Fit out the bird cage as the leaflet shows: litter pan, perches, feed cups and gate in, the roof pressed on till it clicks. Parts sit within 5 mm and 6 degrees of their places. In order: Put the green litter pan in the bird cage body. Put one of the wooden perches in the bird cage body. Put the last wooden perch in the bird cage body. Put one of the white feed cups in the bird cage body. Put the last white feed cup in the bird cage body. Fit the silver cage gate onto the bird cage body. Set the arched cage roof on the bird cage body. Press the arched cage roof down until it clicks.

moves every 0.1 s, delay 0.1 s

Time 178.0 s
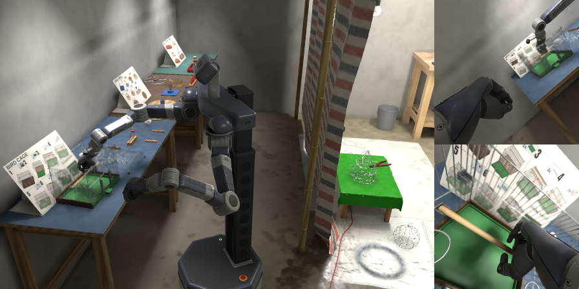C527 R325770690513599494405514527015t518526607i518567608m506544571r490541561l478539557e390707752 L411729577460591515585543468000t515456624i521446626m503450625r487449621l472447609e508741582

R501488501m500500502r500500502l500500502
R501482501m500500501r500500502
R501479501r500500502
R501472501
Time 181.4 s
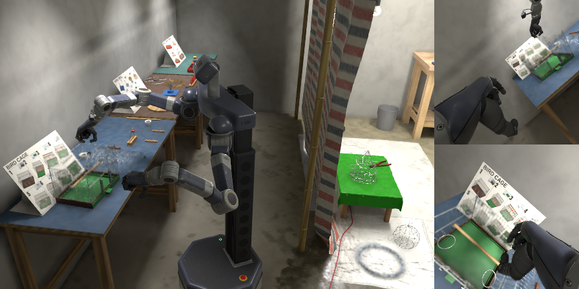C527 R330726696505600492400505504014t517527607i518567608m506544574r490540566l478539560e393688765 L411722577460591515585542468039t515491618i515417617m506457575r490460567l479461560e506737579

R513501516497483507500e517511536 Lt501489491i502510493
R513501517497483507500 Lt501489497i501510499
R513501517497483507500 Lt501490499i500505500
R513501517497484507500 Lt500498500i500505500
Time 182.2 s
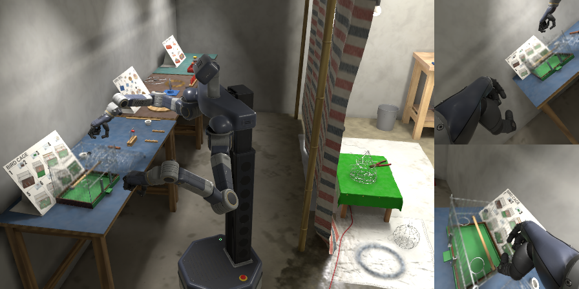C527 R340728710489598482413482455014t517527607i518567608m506544574r490540566l478539560e410702793 L411722577460591515585543468017t517477607i517433608m506457575r490460567l479461560e506737579

R513501517497483507500
R513501516497483507500 Lt500499499i500504499m500500499r500499499
R513501516497483507500 Lt500499500i500501500
R513502517497483507500
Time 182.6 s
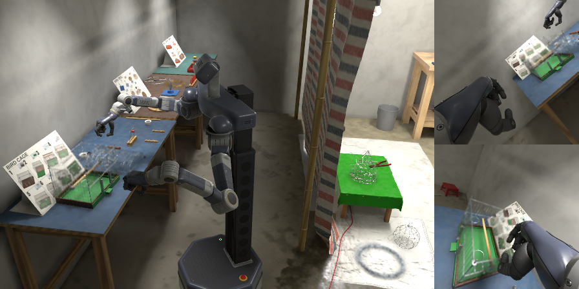C527 R345728717484595474430470436014t517527607i518567608m506544574r490540566l478539560e421712800 L411722577460591515585543468013t517474607i517435608m506457574r490460566l479461560e506737579

R512502517497483507500 Lm500499501
R511501515498484506500 Lt501499500i500499500
R510501513498486506500
R508501511498489505500
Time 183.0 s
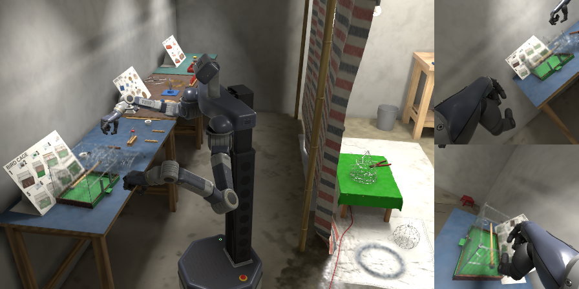C527 R350729724482592465451461422014t517527607i518567608m506544574r490540566l478539560e428723801 L411722577460591515585543468013t517473607i517433608m506456574r490459566l479461559e506737579

R506500507499493503500e503503500
R503500504500496501500
hold
hold
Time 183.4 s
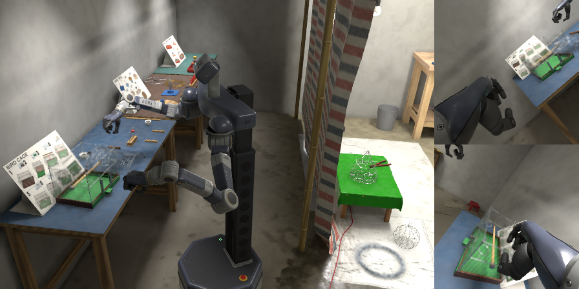C527 R351729726481591462460458419014t517527607i518567608m506544574r490540566l478539560e430726801 L411722577460591515585543468013t518473607i517433608m506456575r490459566l479461559e506737579

R501499500
hold
B501498498
B502494493
B505487485
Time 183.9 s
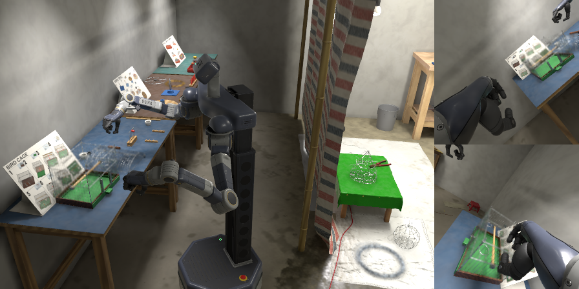C527 R351729726482591462460458419014t517527607i518567608m506544574r490540566l478539560e430726802 L410722578460590515585543468013t518473607i517433608m506456575r490459566l479461559e506737579

L499499503 B508479477
B510472469
B511466462
B513460455
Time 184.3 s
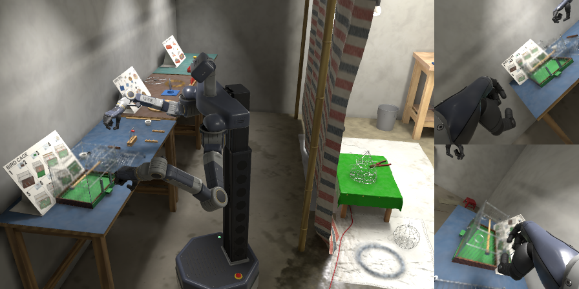C527 R348729743479591464455458421014t517527607i518567608m506544574r490540566l478539560e431726813 L396722590461590518582543463013t518473607i517433608m506456575r490459566l479461559e492737586

B515454449
B517449443
B518445438
B519441434
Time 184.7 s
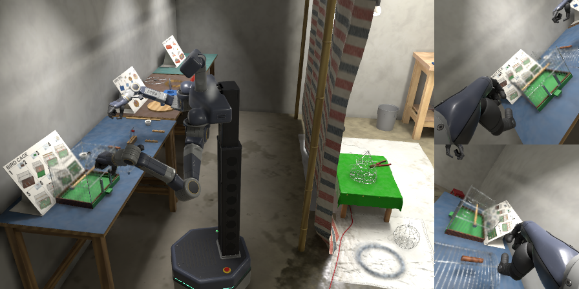C527 R344729783474591468443458429014t517527607i518567608m506544574r490540566l478539560e437726839 L368722625464590523575543450013t518473607i517433608m506456575r490459566l479461559e462737606

B519438431
B520435428
B520434426
B520433425
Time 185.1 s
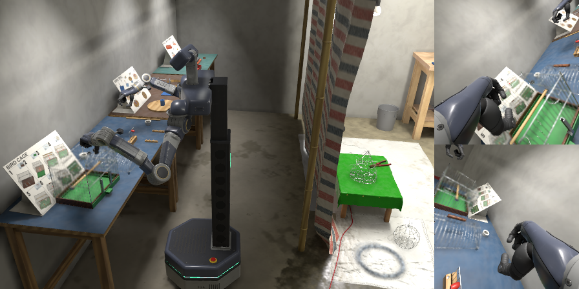C527 R348729838467591474429458443014t517527607i518567608m506544574r490540566l478539560e451726873 L338722678470591530563543435013t518473607i517433608m506456575r490459566l479461559e426737639

B520433425
B520434426
B520435428
B520437431
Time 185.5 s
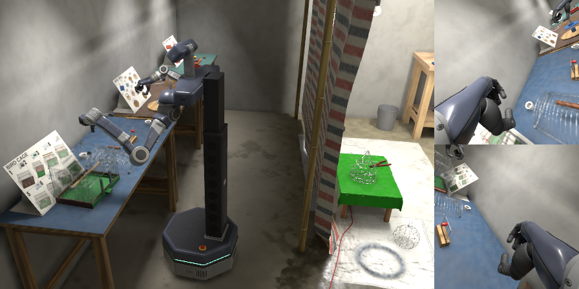C527 R366729895462591482418458461014t517527607i518567608m506544574r490540566l478539560e475726905 L320722742478591536547542422013t518473607i517433608m506456575r490459566l479461559e396737683

B519441434
B517445438
B516449443
B515454449
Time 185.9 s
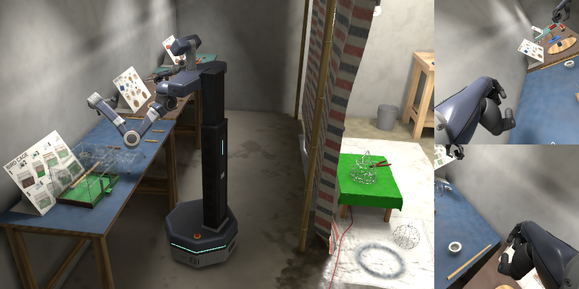C527 R393729941459591490412458479014t517527607i518567608m506544574r490540566l478539560e501726928 L316722801486591540530542414013t518473607i517433608m506456575r490459566l479461559e379737728

B514460455
B512466461
B510472468
B507479476
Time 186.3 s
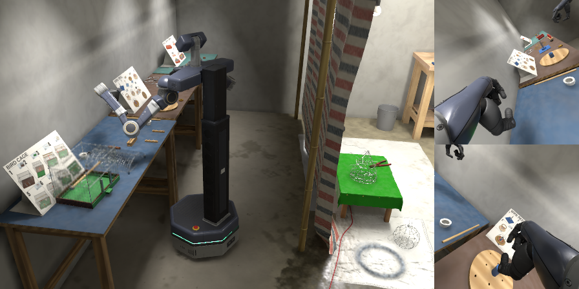C527 R417729970458591496410458491014t517527607i518567608m506544574r490540566l478539560e522726941 L321722842492591541517542411013t518473607i517433608m506456575r490459566l479461559e372737760

B505486484
B503493492
hold
hold
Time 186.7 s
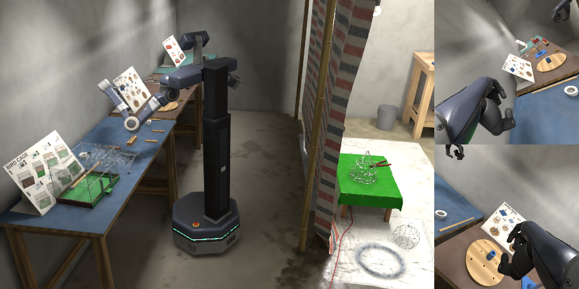C527 R427729979458591498409458496014t517527607i518567608m506544574r490540566l478539560e530726945 L324721857494591542512542410013t518473607i517433608m506456575r490459566l479461559e371737773

hold
hold
hold
L505506508499501500500
